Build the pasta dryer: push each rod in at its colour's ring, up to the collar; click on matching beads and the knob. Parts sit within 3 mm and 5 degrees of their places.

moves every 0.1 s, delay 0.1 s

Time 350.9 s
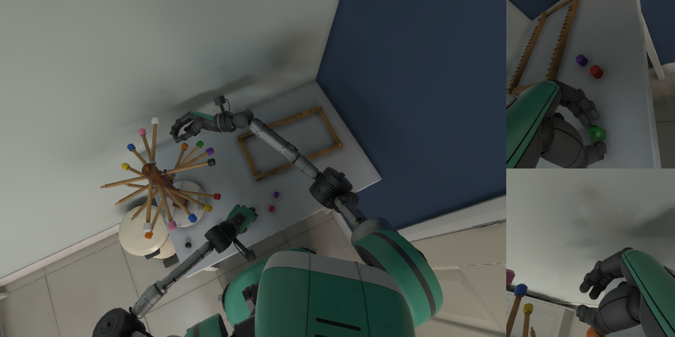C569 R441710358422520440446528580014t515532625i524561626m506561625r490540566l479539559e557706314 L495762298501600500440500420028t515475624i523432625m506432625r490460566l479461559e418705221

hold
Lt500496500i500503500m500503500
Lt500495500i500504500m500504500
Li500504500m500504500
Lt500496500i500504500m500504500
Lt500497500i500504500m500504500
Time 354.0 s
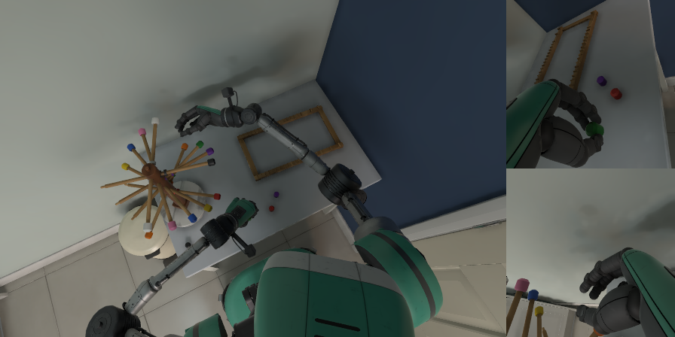C569 R449701359420516442449533580014t515532625i524561626m506561625r490540566l479539559e563706316 L497742300507600501442504418010t515465623i523440625m506440624r490457556l478458551e416700223

R519497474495496505500 L507446511500497493500t502481493m500510496e497484516
R501499474497496505500 L505446510500497492500t501482493i498510496m500509496
R492500480 L503446510500497492500t501483494i499509497m500508496
R491500487 L501446510500497491500t501484494
R492499490 L500445510500496491500m500508497
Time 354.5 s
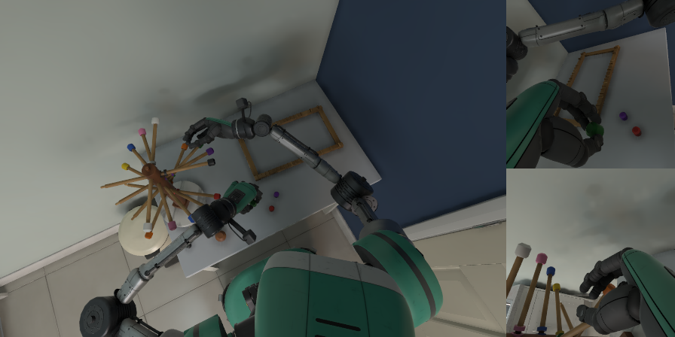C569 R454699348422507438444534575014t515532625i524561626m506561625r490540566l479539559e574713313 L500713306520598501448512415010t515465623i524440624m506440624r490457556l478458551e415693231

R494500491 L499446509500496490500t501485495i498508497
R496500494 L496446509501496489500
L493446509501496489500
L489447508501496488500e497486502
L486448507502496487500e496487498
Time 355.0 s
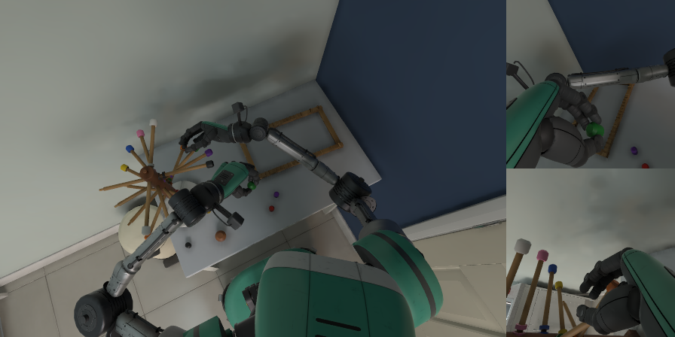C569 R452699345422507438444534575014t515532625i524561626m506561625r490540566l479539559e573714313 L499684311538592504458521412011t515465623i524440624m506440624r490457556l478458551e415686236

L480449507502495486500
L475451505502494485500
L469455504503494484500
L463461502503493483500
L456468499504492482500
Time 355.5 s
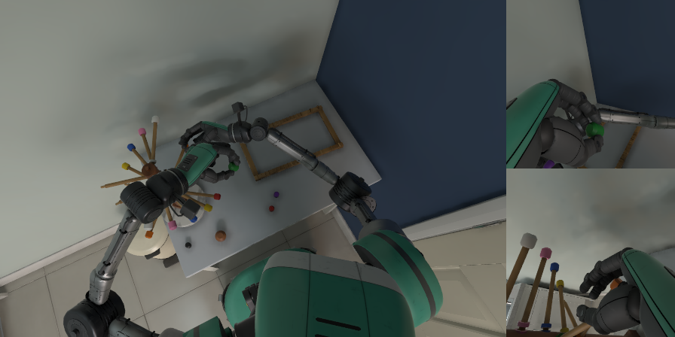C569 R452699345422507438444534575014t515532625i524561626m506561625r490540566l479539559e573714313 L487658314561579513474535410011t515465623i524440624m506440624r490457556l478458551e412681233

L451477496504491482500
L447488492505490482500
L446498489505489483500
L447508486505489484500e500507441
L451515485505490486500e504501441
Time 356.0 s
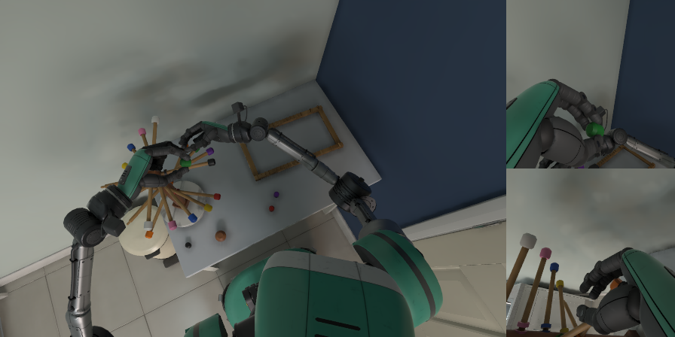C569 R452699345422507438444534575014t515532625i524561626m506561625r490540566l479539559e573714313 L460649311578554531504546411011t515465623i524440624m506440624r490457556l478458551e409686212

L459518486504491489500
L468518487504492492500e511516468
L470521487504493492500e518539482
L466528483504491491500e527553485
R500499500 L462534479504489491500e535554482
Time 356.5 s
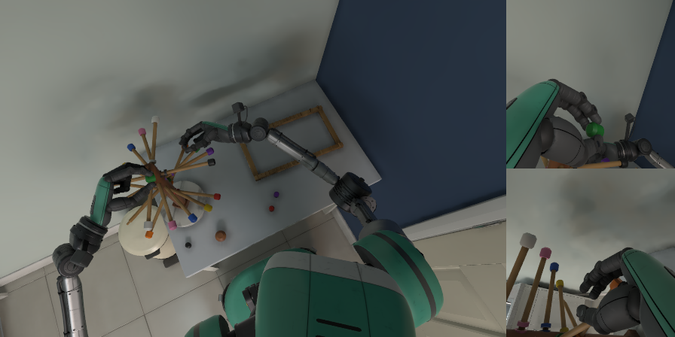C569 R452699345422507438444534575014t515532625i524561626m506561625r490540566l479539559e573714312 L440658305580535548527550418011t515465623i524440624m506440624r490457556l478458551e414694190

L463538476505489491500e539549480
L466539475505489492500
L469542475505489493500
L472543475505489493500
L475545474505489494500
